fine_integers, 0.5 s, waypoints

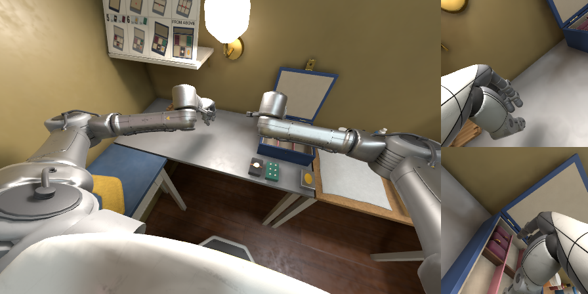R 684 -82 131, 8 -30 -95, 99 -8 11, 74, tips 9 -10 133, 16 112 134, 7 47 80, -11 44 71. L 633 223 133, 10 -2 -99, -99 12 -10, 17, tips 16 -34 134, 26 -67 136, 7 -67 135, -11 -43 71. Base. Camera 129 22 604, 60 17 -78, 28 -96 0
68449,-8237,13124,21138,19196,-2116,7381,872,-1040,13273,1629,11229,13382,654,4692,8001,-1123,4388,7087,63329,22266,13301,-20427,22968,-1232,1721,1579,-3373,13409,2576,-6729,13579,659,-6701,13475,-1071,-4312,7130,0,0,0

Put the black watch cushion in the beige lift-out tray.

51095,-5603,10420,23055,20595,-359,7382,878,-1119,13301,1590,11257,13365,653,4716,7970,-1126,4402,7070,63339,22262,13323,-20421,22955,-1214,1737,1583,-3311,13412,2575,-6733,13578,658,-6705,13473,-1070,-4311,7139,2,-3,-2
